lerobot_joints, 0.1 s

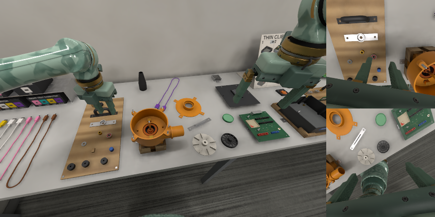R joints 133 60 -103 119 151 -118 108, 419 -267 1057, 0 0 -100, -17 -98 0, 110. L joints 101 48 -88 109 128 -111 90, 486 215 940, 0 -1 -100, -12 -99 2, 39. Torso joints 259. Base. Head 0 48. Camera 179 0 1291, 67 0 -74, 0 -100 0
{"right_j1.pos": 132.9, "right_j2.pos": 59.6, "right_j3.pos": -102.5, "right_j4.pos": 119.1, "right_j5.pos": 150.9, "right_j6.pos": -117.9, "right_j7.pos": 108.4, "right_grip.pos": 100, "left_j1.pos": 101.0, "left_j2.pos": 48.1, "left_j3.pos": -87.8, "left_j4.pos": 108.6, "left_j5.pos": 127.5, "left_j6.pos": -111.5, "left_j7.pos": 90.0, "left_grip.pos": 35, "t1.pos": 258.6, "forward.pos": 0.0, "left.pos": 0.0, "turn_left.pos": 0.0, "pan.pos": 0.0, "tilt.pos": 47.9}

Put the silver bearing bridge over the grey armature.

{"right_j1.pos": 132.9, "right_j2.pos": 59.6, "right_j3.pos": -102.6, "right_j4.pos": 119.0, "right_j5.pos": 150.9, "right_j6.pos": -117.9, "right_j7.pos": 108.4, "right_grip.pos": 100, "left_j1.pos": 96.8, "left_j2.pos": 51.3, "left_j3.pos": -85.9, "left_j4.pos": 103.6, "left_j5.pos": 124.3, "left_j6.pos": -111.4, "left_j7.pos": 77.1, "left_grip.pos": 38, "t1.pos": 258.6, "forward.pos": 0.1, "left.pos": 0.0, "turn_left.pos": 0.0, "pan.pos": -0.1, "tilt.pos": 47.9}
